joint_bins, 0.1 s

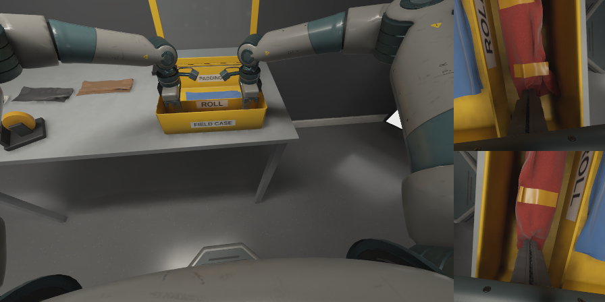R joints 102 25 -116 89 -78 69 -31, 659 -134 876, 0 0 -100, 100 0 0, 2. L joints 102 23 -117 87 -77 68 -31, 666 126 879, 1 -1 -100, -100 0 -1, 2. Torso joints 671. Base. Head -6 54. Camera 128 -7 1386, 58 -6 -82, -10 -100 0

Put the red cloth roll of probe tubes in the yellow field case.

128 128 128 128 128 128 128 34 128 127 128 127 129 130 127 34 128 128 128 128 128 128
